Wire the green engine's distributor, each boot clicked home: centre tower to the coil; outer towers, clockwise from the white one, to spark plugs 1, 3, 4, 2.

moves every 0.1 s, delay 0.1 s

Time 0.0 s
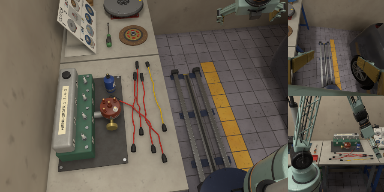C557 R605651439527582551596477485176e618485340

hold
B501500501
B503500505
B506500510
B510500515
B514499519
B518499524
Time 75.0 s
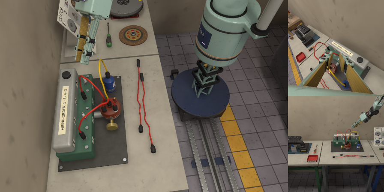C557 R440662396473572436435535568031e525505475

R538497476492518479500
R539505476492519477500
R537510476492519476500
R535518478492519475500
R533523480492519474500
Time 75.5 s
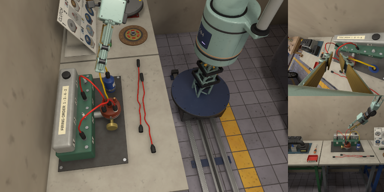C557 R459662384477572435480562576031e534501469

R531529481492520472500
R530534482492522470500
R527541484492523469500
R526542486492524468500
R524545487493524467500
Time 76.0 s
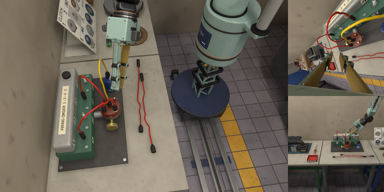C557 R474679375488572432543565562031e527509458

R523547487493523467500
R522550488494523468500
R521554489496524468500
R520558490498523469500
R520559490499521471500
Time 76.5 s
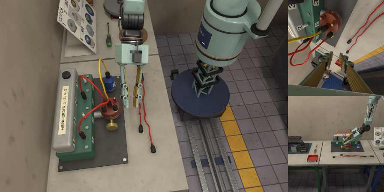C557 R486705369499570428592529526031e510528444

R518557491500516478500
R516553493501511485500
R511541496501505493500
R508528497
R505515498
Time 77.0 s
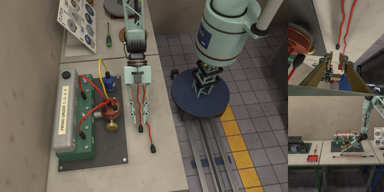C557 R494731365504569428600500505031e497553430

R503509499
R500503500500500500500
hold
hold
hold
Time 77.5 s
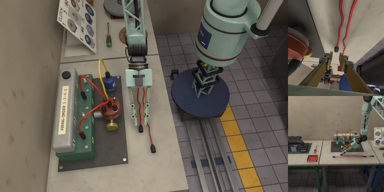C557 R495734365504569428600500505031e495558428

R500508497
R500516494
R500520493
R501516494
R501511496
R500508497
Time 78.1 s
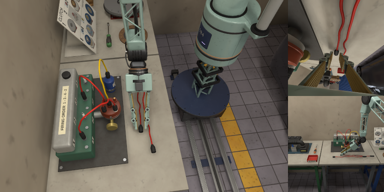C557 R495741362504569428600500505031e493564424

R500504499
hold
hold
hold
R500500500500500500470
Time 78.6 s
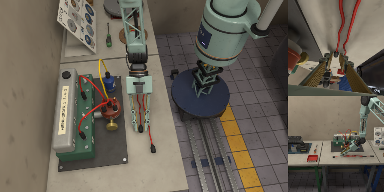C557 R495743361504569428600500505031e493566423

hold
hold
hold
hold
hold
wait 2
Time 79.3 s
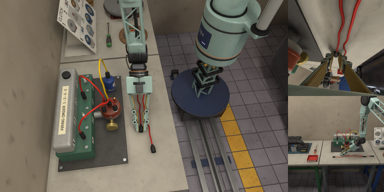C557 R495743361504569428600500505021e493566423

hold
hold
R496488508502502500500
R491476516504505500500
R488464524508510500500
R486461526512515500500
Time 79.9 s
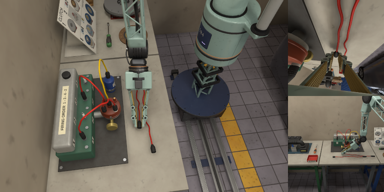C557 R493737366500571430600500500021e495561426

R485458526515519499500
R485456525516521499500
R485456523516523498500
R484453522514527497500
R483450521513531496500
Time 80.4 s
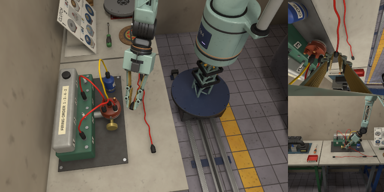C557 R485715378482585451594500466021e515530434

R485450517511532494500
R487451511509532493500
R487458507506529493500
R490469502503521493500
R491477499501515494500
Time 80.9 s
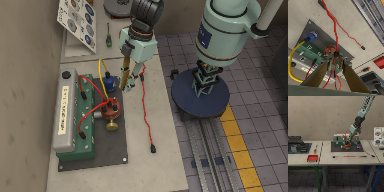C557 R478692385473593475564498424021e539509441

R494483498499512495500
R497484498499511496500
R496484498499511496500
R492477496499517492500
R488465491497527486500
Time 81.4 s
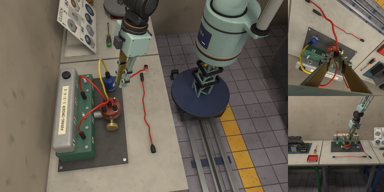C557 R476684385476595480548493412021e543505445

R483457491495532481500
R478459493493533479500
R472466500491531478500
R468473507490530478500
R464482515490529476500
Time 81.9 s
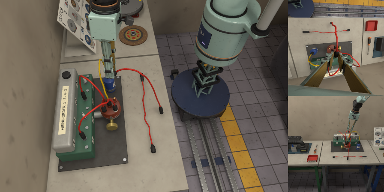C557 R465664382498598479487479403021e540503453

R460489520489529474500
R459499523489527473500
R462508524489524474500
R470519521491520476500
R478529517492517477500
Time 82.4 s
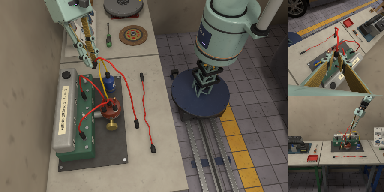C557 R446661392526587459436484425021e515515464

R486540512493514478500
R493550509494511481500
R500558505496507488500
R505563501498503495500
R509559495
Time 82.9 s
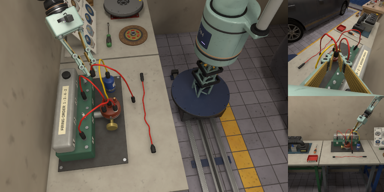C557 R442684397543572445420501439021e488539469

R510550490
R512539484
R513530478
R511524480
R507519488
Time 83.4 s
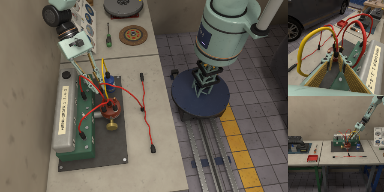C557 R447705391543572445420501440021e481553462

R503513495
hold
hold
hold
R500500500
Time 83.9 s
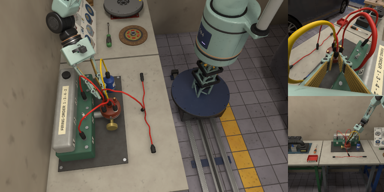C557 R449711387542572445420501440021e480556459

hold
R500503500
R499506500
R499508500
R500508500
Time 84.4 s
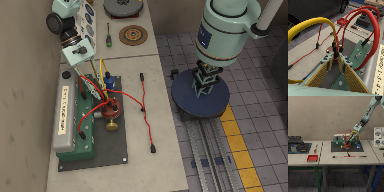C557 R448712387542572445420501440021e480557459

R501508500
R500508500
R500508500
R500508501
R500511500
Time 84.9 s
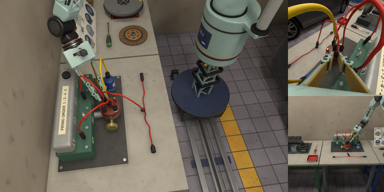C557 R448716387542572445420501440021e478560458

R500513500
R500515500
R500515500
R500516500
hold
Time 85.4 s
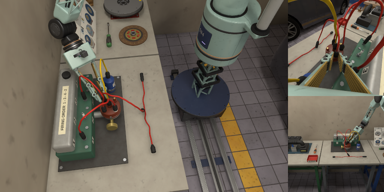C557 R448718387543570443420500440021e476563459

R500513499
R500507499
R500503499
R500499500
R500498500
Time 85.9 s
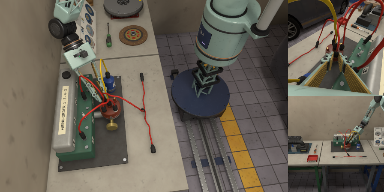C557 R448718387542571444420500440021e477562459

hold
hold
R500500500
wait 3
R500500500500500500510
R500500500500500500509
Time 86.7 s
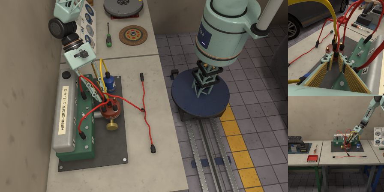C557 R448718387542572445420501440021e478561458

hold
hold
hold
hold
R492494511
R484487523500500500503
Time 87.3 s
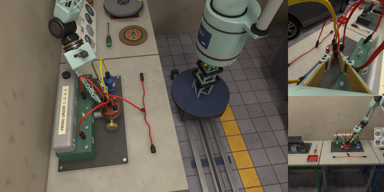C557 R448718387542572445420501440030e478561458

R479477530
R480471528
R481462522
R484453517
R490445509503499501500
